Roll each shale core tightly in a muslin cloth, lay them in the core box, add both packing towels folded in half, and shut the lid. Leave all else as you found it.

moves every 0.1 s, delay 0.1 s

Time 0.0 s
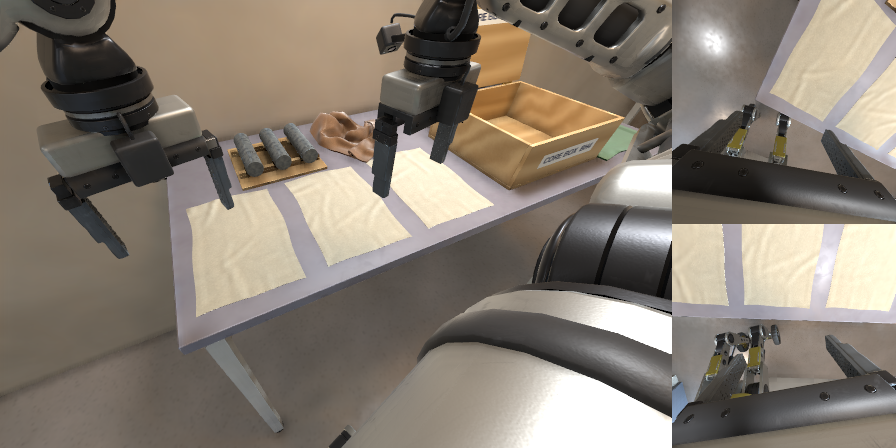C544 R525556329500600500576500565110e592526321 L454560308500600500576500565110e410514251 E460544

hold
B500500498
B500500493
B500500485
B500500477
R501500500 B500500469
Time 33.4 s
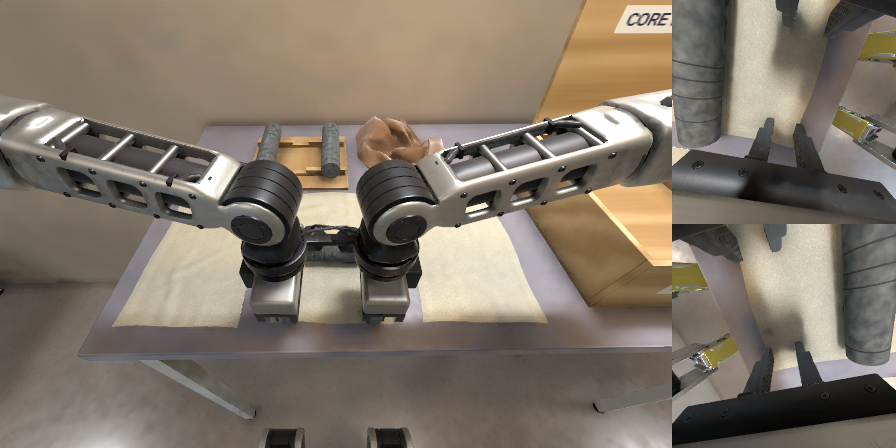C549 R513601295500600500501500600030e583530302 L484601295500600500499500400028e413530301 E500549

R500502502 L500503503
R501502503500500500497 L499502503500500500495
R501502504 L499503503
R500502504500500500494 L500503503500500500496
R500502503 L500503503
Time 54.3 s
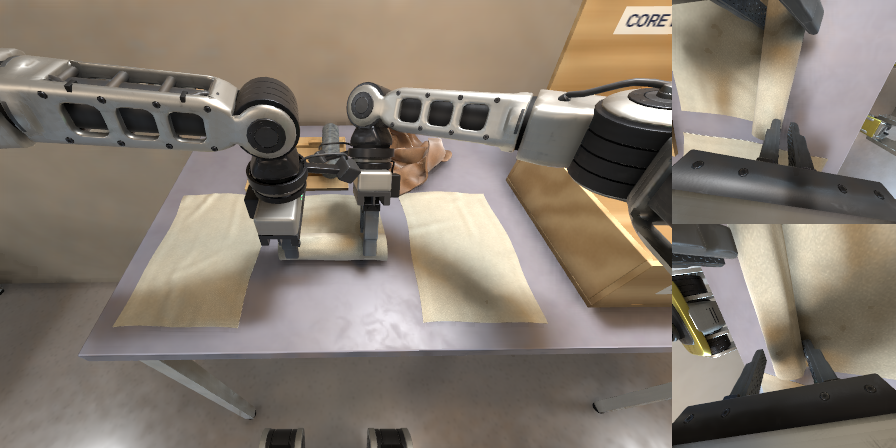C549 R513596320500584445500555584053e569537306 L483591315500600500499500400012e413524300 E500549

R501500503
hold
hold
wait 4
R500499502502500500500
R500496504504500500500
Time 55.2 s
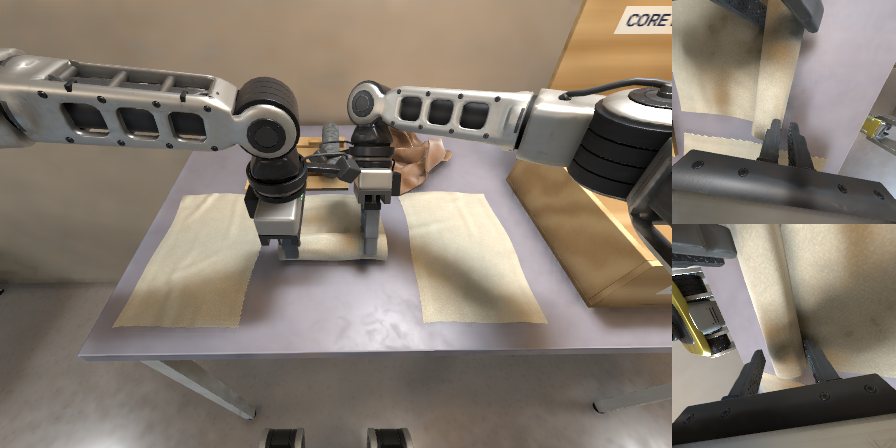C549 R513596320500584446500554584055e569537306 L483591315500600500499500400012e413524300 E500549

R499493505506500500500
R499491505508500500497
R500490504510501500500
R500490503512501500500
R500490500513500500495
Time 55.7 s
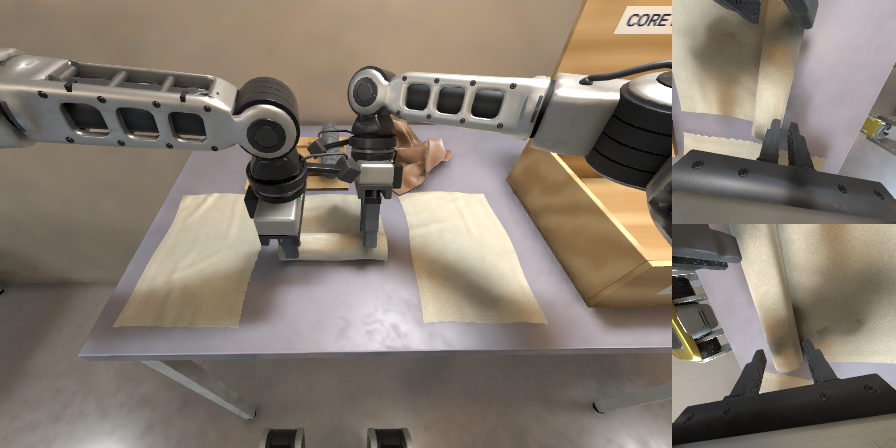C549 R513592322499591459501541591052e574532305 L483591315500600500499500400012e413524300 E500549

R500491497513500500488e513483496
R500493495513500500500e512485496
R500495494514500500488
R500498491513500500500
R500501488511500500487
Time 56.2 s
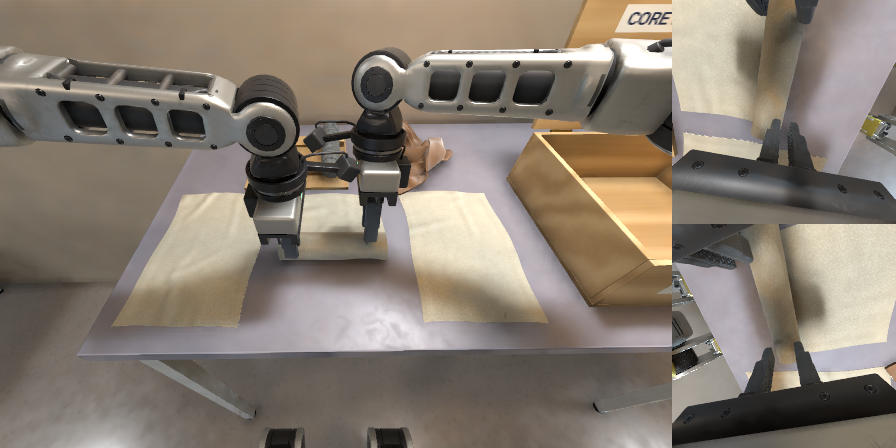C549 R513587320499599483501517599028e581525303 L483591315500600500499500400012e413524300 E500549

R500501487510500500500
R500501489509500500497
R500502493506500500500
R500504497503500499500
R500505499
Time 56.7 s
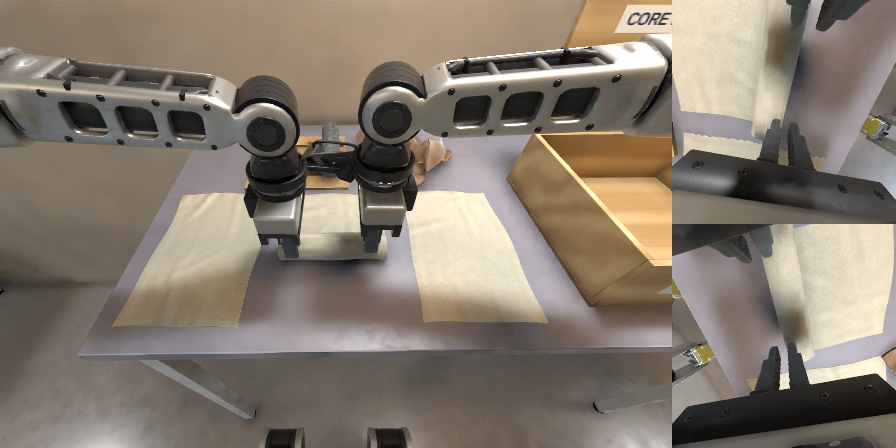C549 R513588315500600499501501600012e583523302 L483591315500600500499500400012e413524300 E500549

R500506499
R500505499
R500504500
hold
R500501500
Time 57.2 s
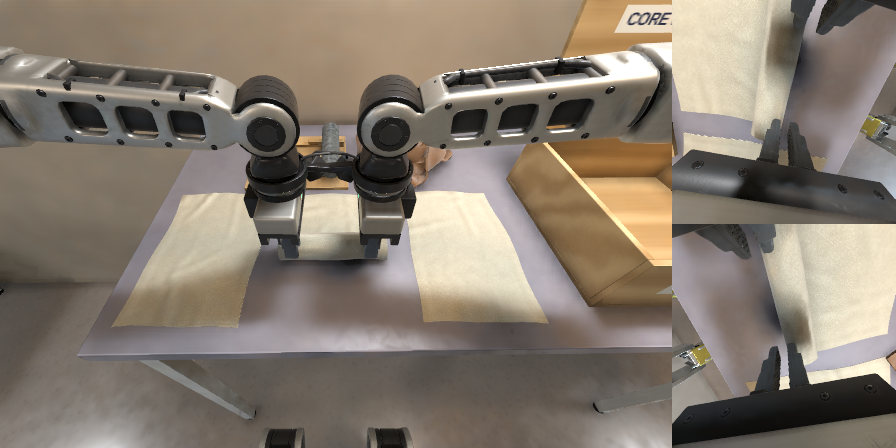C549 R513591314500600500501500600012e583524302 L483591315500600500499500400012e413524300 E500549

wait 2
R500501501 L500501501
R500501502 L500501502
R500501504 L500501504
R500501506 L500501507
R500501508500500500500 L500501509
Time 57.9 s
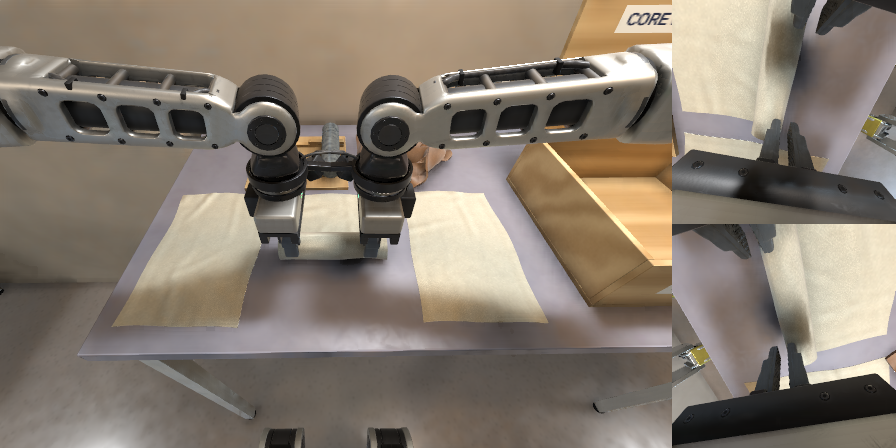C549 R513590316500600500501500600012e583524302 L483590316500600500499500400012e413524300 E500549

R500501510 L500501509
R500502510 L500502510
R500502511 L500502511
R500502511 L500502511
R500503510 L500503510
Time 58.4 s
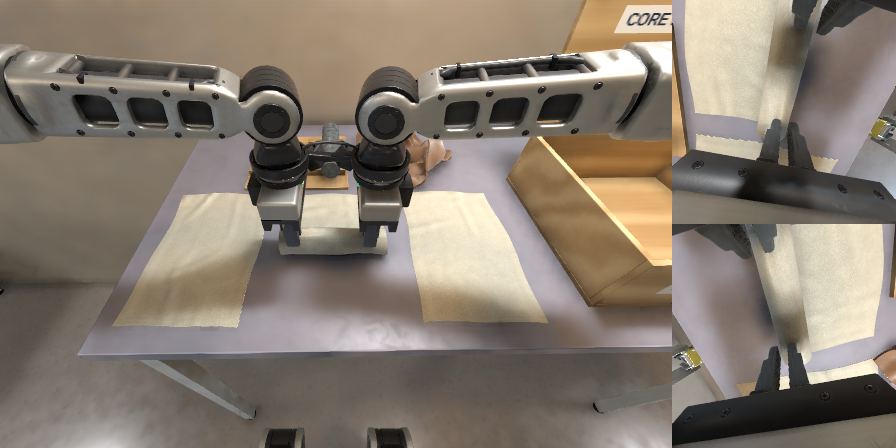C549 R513590321500600500501500600012e582525303 L483590321500600500499500400012e415525301 E500549

R500503510 L500502509
R500502510 L500502510
R500502511 L500502511
R500503510 L500502510
R500502510 L500502510
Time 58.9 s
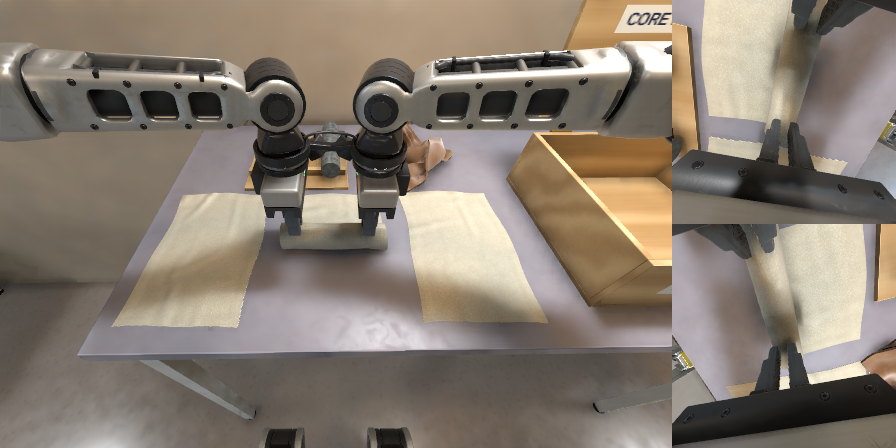C549 R513590326500600500501500600012e580525303 L483590327500600500500500400012e416525302 E500549

R500502510 L500501510
R500502510 L500502510
R500502510 L500502510
R500503510 L500502510
R500503511 L500502511
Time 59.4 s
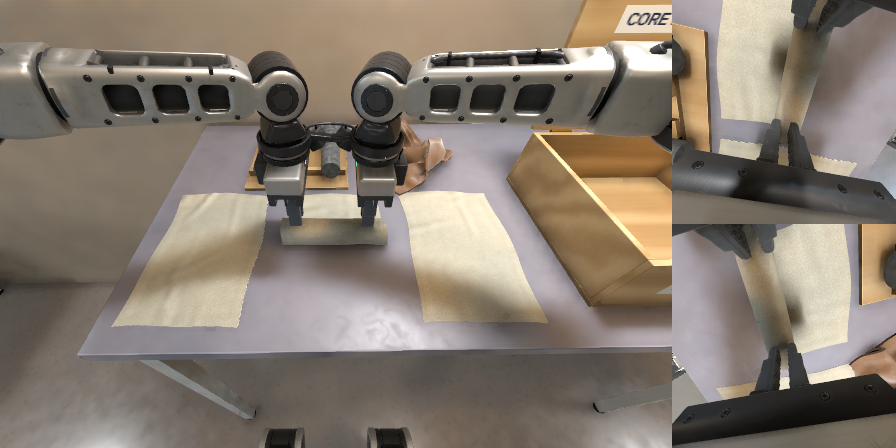C549 R513590332500600500501500600012e579526304 L483590332500600500500500400012e418526302 E500549

R500503511 L500503511
R500503510 L500503510
R500503509 L500503509
R501504508 L500503508
R500504507 L500503507
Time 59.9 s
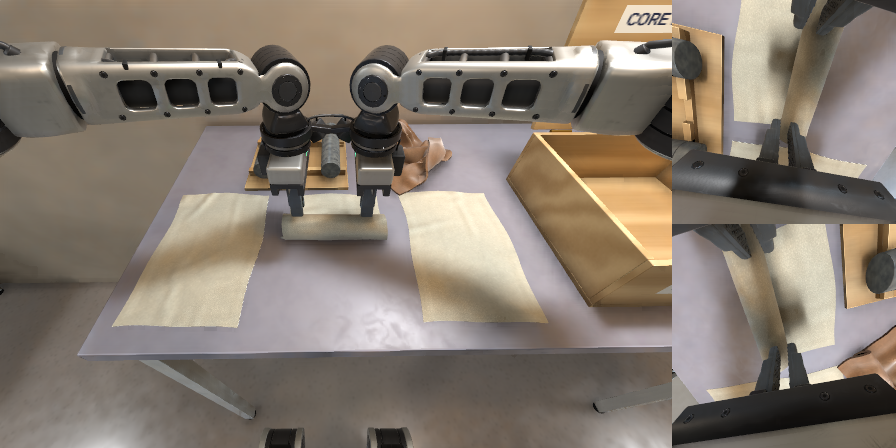C549 R513590337500600500501500600012e577527305 L483590337500600499500499400012e420527303 E500549

R500503505 L500503505
R500503503 L500503503
hold
hold
hold
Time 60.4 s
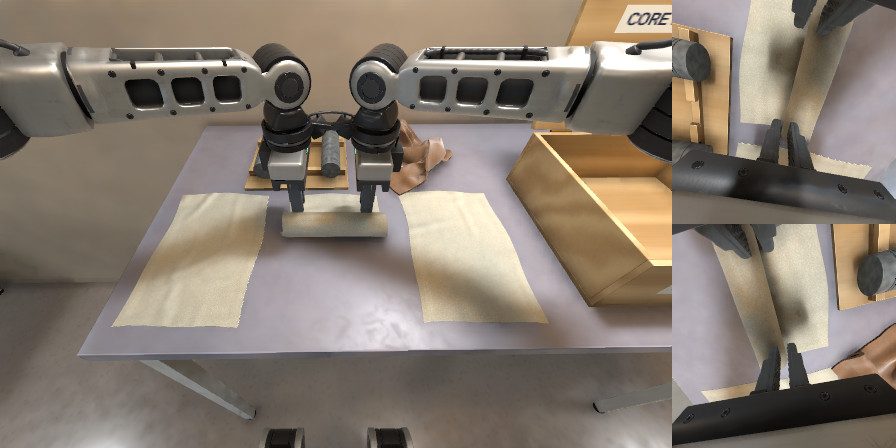C549 R513591339500600500501500600012e576527305 L483591339500600500500500400012e421527303 E500549

hold
hold
hold
hold
hold
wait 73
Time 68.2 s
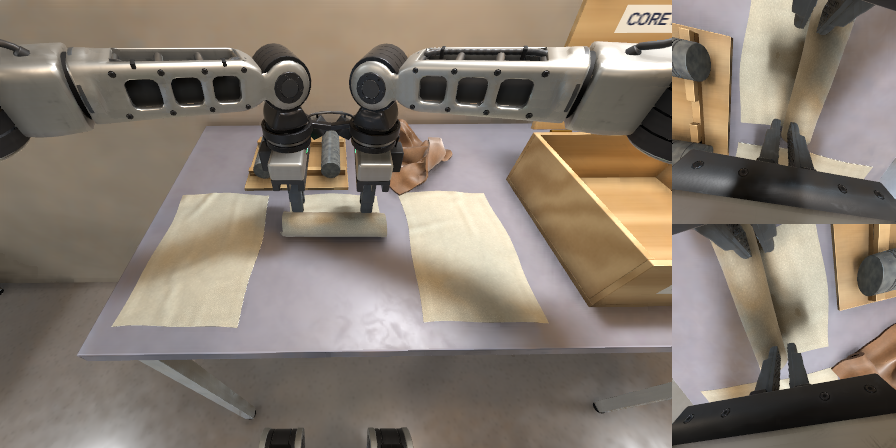C549 R513591339500600500501500600012e576527305 L483591339500600500500500400012e421527303 E500549

hold
hold
hold
hold
hold
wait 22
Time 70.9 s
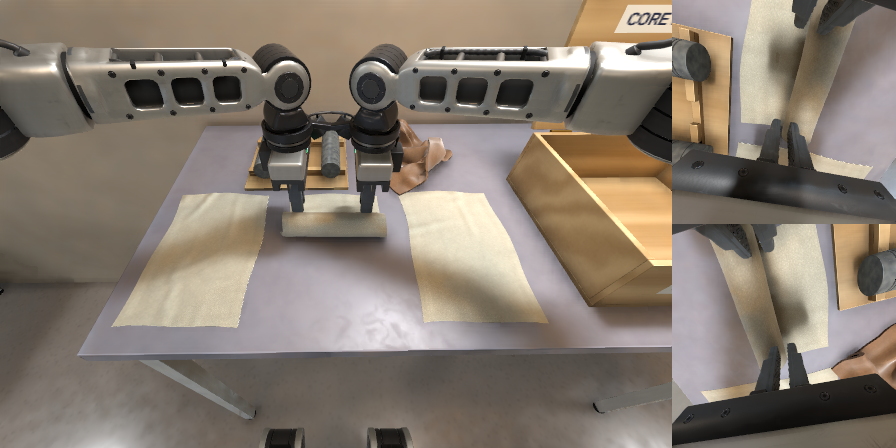C549 R513591339500600500501500600012e576527305 L483591339500600500500500400012e421527303 E500549

hold
hold
hold
hold
hold
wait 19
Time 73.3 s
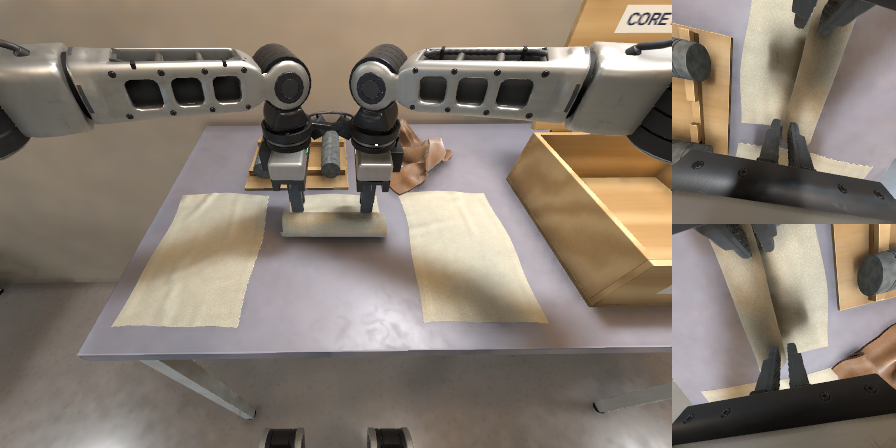C549 R513591339500600500501500600012e576527305 L483591339500600500500500400012e421527303 E500549

hold
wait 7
R500501500 L501501500
R500500501 L501499500
R500498501 L501497500
R500496500501500500500 L501496500501501500500
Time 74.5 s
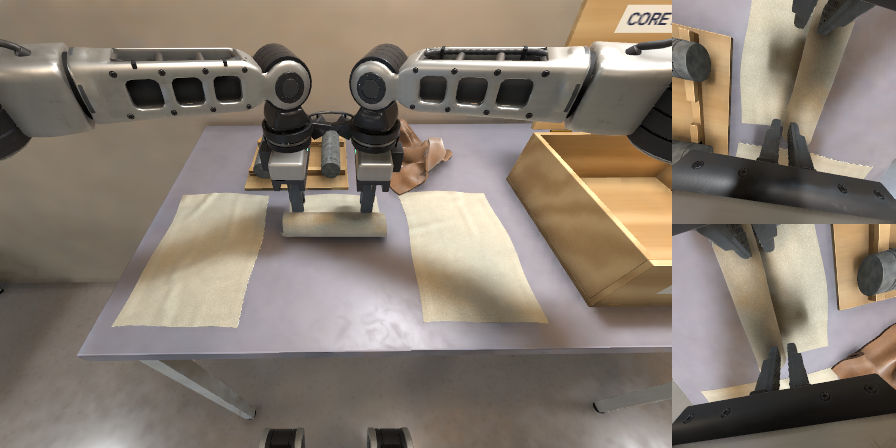C549 R513591339500600500501500600012e576527305 L483591339500600500500500400012e421527303 E500549

R500495496 L500495496
R500496491 L500495491
R500497485 L500496485
R500498481 L500498481
R500499480 L500500480
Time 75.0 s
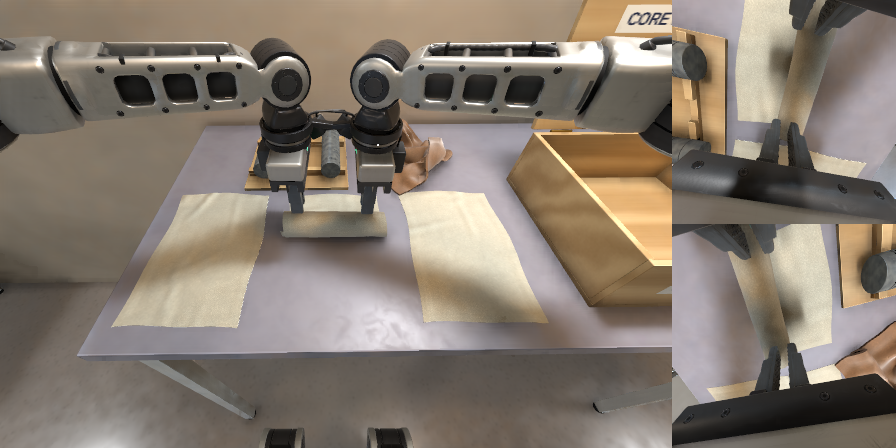C549 R513589335500600501501499600012e578526304 L483588335500600501499501400012e419526303 E500549

R500501481 L500502481
R500503486 L499503486
R500505492 L500504492
R500505497 L500505497
R500505499 L500505499
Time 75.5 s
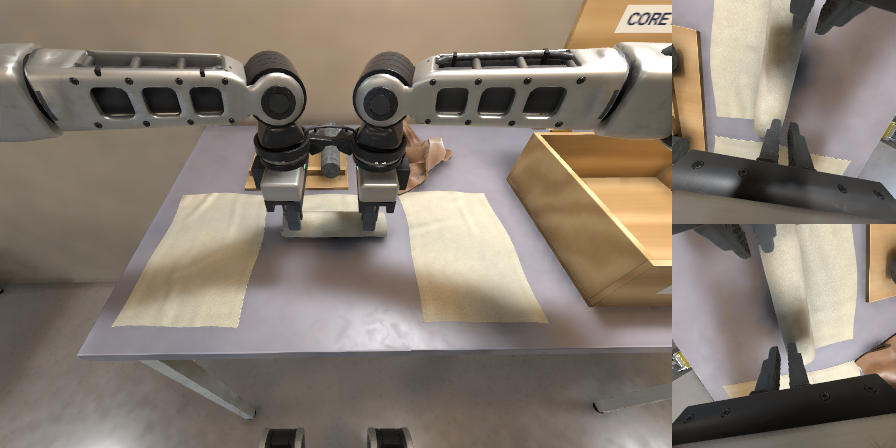C549 R513590327500600501501499600012e581526303 L483590327500600501499501400012e416526302 E500549

R500504500 L500504500
R500503500 L500503500
hold
R500502500
hold
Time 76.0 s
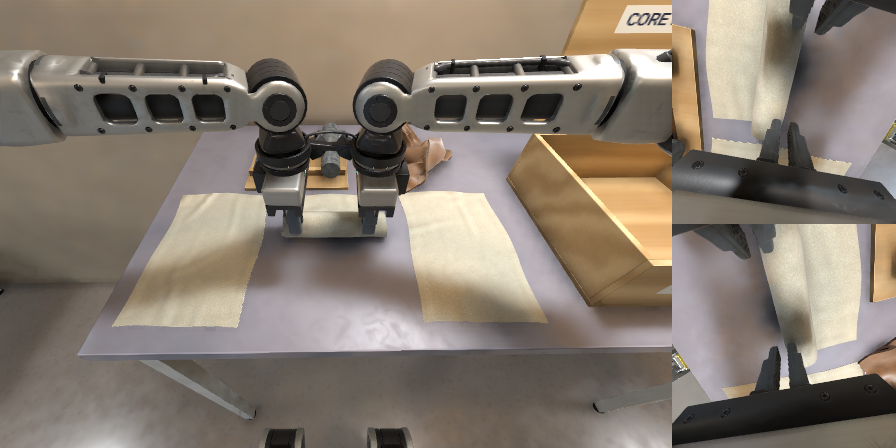C549 R513591327500600501501499600012e581527303 L483591327500600501499501400012e416527302 E500549

hold
hold
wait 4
R500501502 L500502502
R500501504 L500501504
R500501506 L500501506
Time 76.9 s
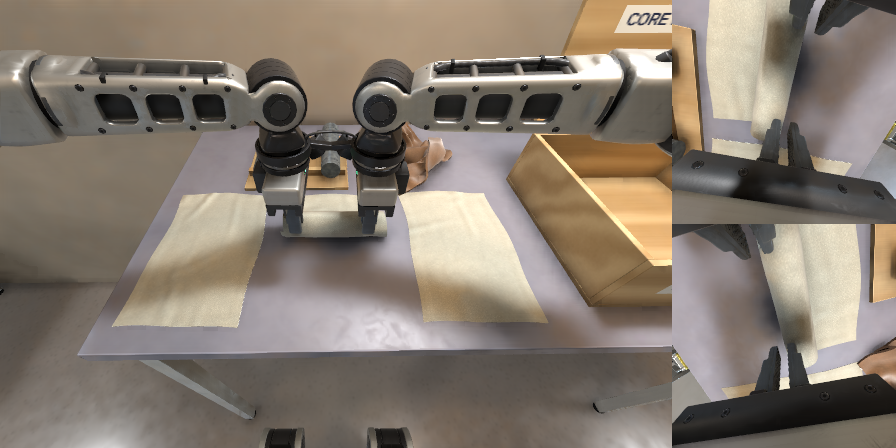C549 R513591327500600501501499600012e581527303 L483591328500600501499501400012e416527302 E500549

R500501507 L500502508
R500502509 L500502509
R500502510 L500502509
R500502510 L500503509
R500503509 L500503509
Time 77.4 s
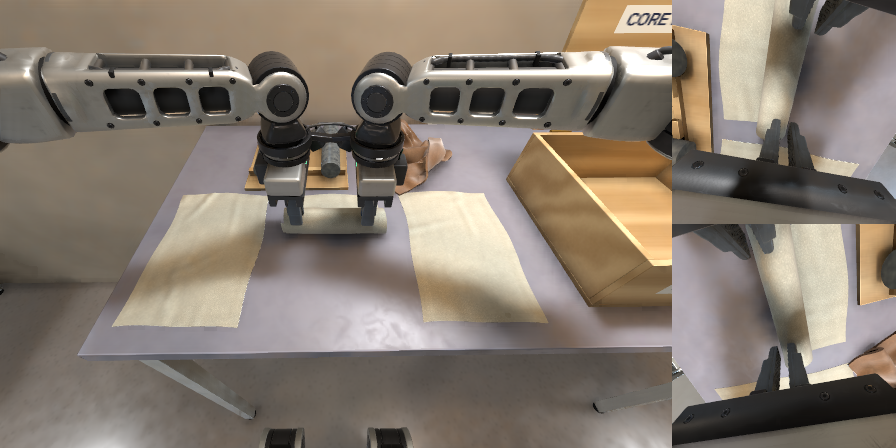C549 R513590332500600501501499600012e579527304 L483590332500600501499501400012e417527302 E500549

R500503510 L500503510
R500503510 L500503510
R500503509 L500502510
R501503509 L500502509
R501503510 L500502510
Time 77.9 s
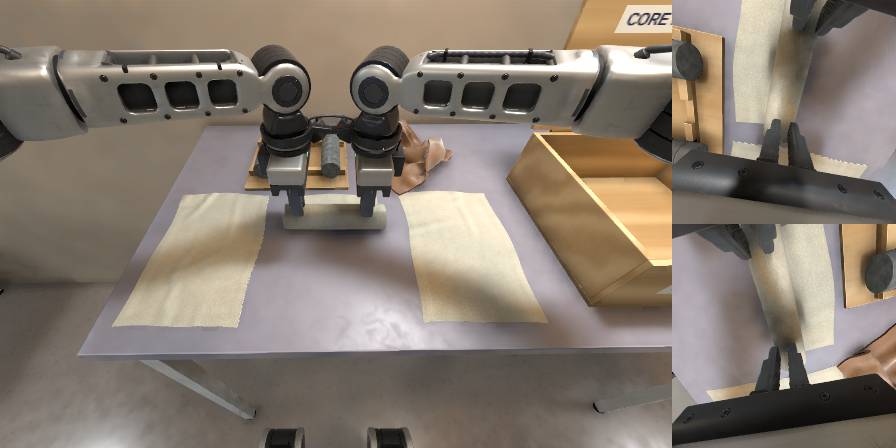C549 R513590337500600501501499600012e577528305 L483590337500600501499501400012e420528303 E500549

R500503510 L500503510
R500502510 L500502510
R501502510 L500502509
R501503510 L500502510
R500503510 L500503510
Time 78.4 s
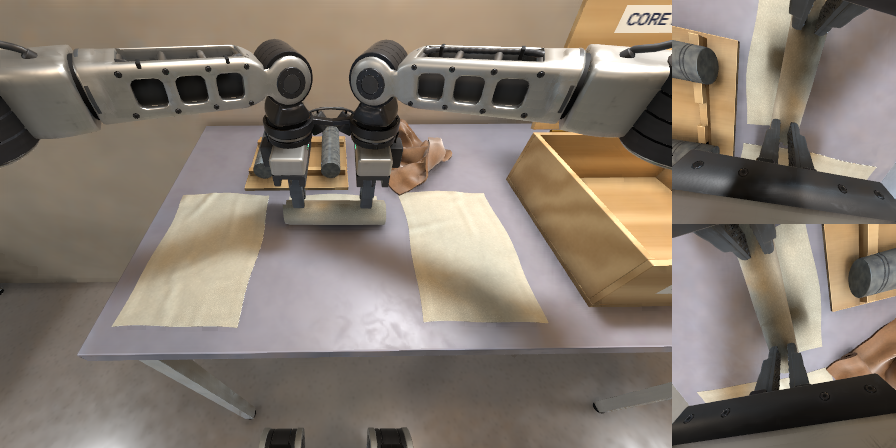C549 R513590342500600501501499600012e575528305 L483590342500600500499500400012e422528304 E500549

R500503510 L500503510
R501503510 L500503510
R501503510 L500503510
R500503510 L500504510
R500504509 L500504510
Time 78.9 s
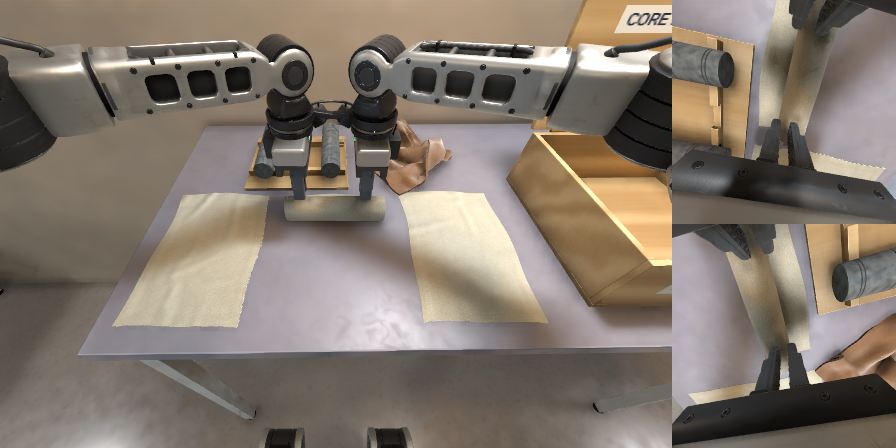C549 R513590347500600500501500600012e572529306 L483590347500600500499500400012e425529305 E500549

R501504509 L500504509
R501504508 L500504508
R500504507 L500504507
R500503505 L500504505
R501503503 L500504503
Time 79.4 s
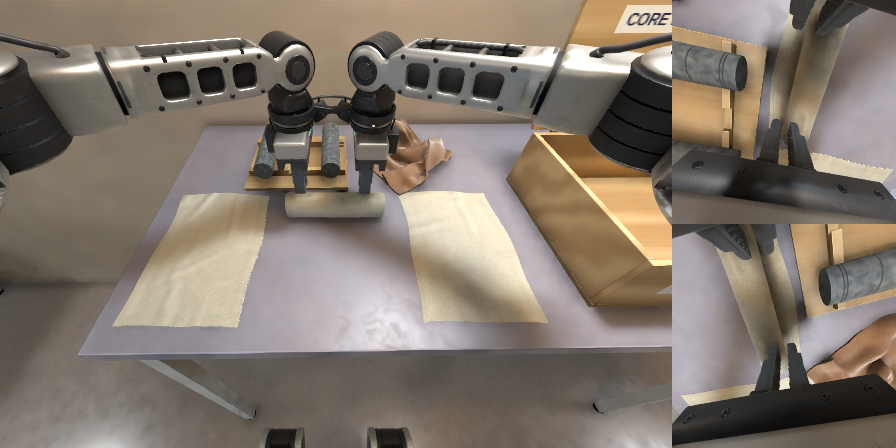C549 R513590351500600500501500600012e570529306 L483590351500600500499500400012e428529305 E500549

L500503501
R500503501
hold
hold
hold
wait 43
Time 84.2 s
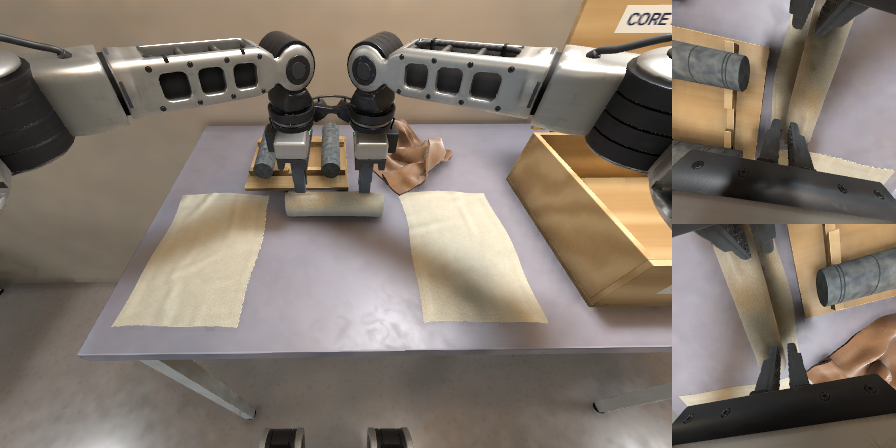C549 R513590351500600500501500600012e569530306 L483591352500600501499501400012e428529306 E500549

hold
R501501500 L501501500
R501500501 L501500501
R501498501500499500500 L500498501499499500500
R500497500 L500496500
R500495496 L500495496
R500495490499500500500 L500496490
R500497485 L500497485
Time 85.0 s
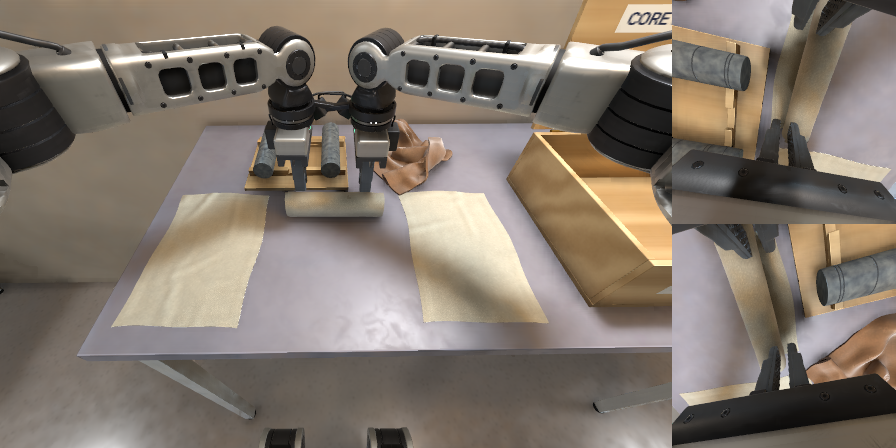C549 R513589350500600500500500600012e571529306 L483589350500600500500500400012e427529305 E500549

R500499481 L500498481
R500500479 L499500479
R500501480 L499502480
R500503486 L500504486
R500505493 L500504493
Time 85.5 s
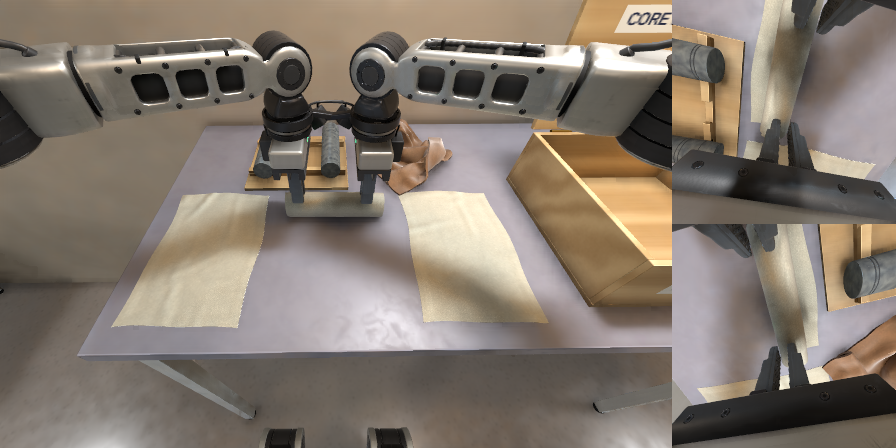C549 R513588341500600500500500600012e575528305 L483588341500600500500500400012e422528304 E500549

R500505497 L500505497
R500504499500500500500 L500505499
R500504500 L500504500
R500503500 L500502500
hold
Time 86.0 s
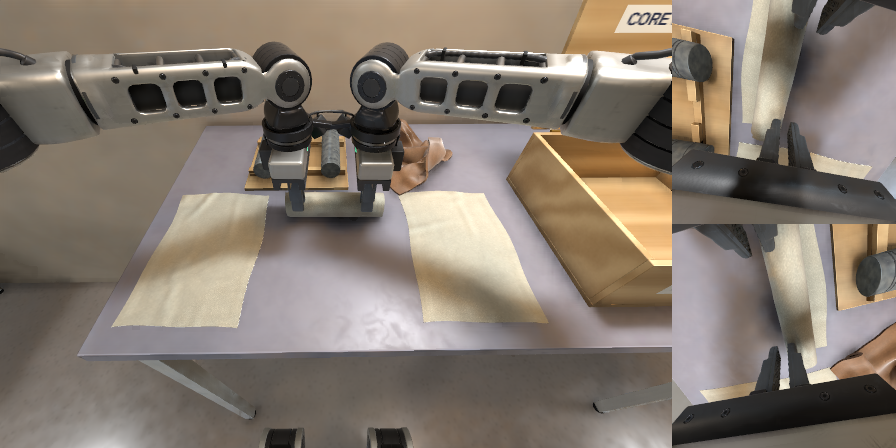C549 R513590339500600500500500600012e576529305 L483590339500600500500500400012e421529304 E500549

hold
L500502501
R500502502 L500502502
R500502504 L500502503
R500501505 L500501505
R500501507 L500501507
